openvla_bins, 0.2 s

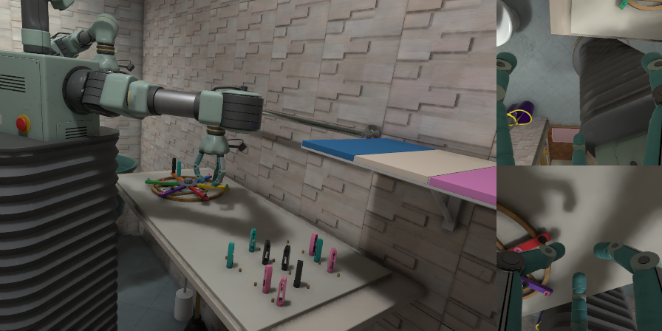R -119 45 1073, -12 96 24, -35 19 -92, 39, tips 0 -27 146, 24 14 147, -24 14 146. L -517 -247 1211, -10 96 25, 93 18 -33, 142, tips 0 82 147, 71 -41 147, -71 -41 147. Base. Camera 1279, 10 -96 -25

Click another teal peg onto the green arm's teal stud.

146 140 98 130 109 122 69 128 128 128 128 128 128 128 128 128 128 128 128 128 128 128 255 128 128 128 128 128 128 128 128 128 128 128 128
